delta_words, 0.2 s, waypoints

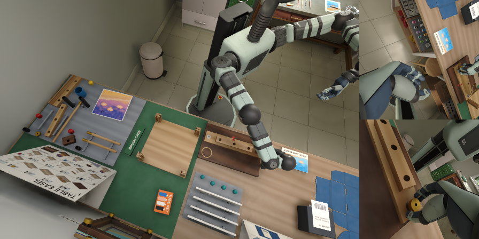R 465 915 236, 0 100 0, -14 0 99, 33, tips 13 17 105, 20 62 106, 5 62 105, -8 34 55. L 752 718 479, -93 28 -26, -34 -91 24, 20, tips 12 -23 105, 18 -55 105, 4 -55 105, -10 -56 102. Base. Camera 962, 3 91 42, 100 -3 0

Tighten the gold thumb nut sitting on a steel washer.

R right 1 up 1 close 7t500505500i500495500m500495500r500500500 L left 1 close 1t500500500i500500500m500501500r500500500 B500499500
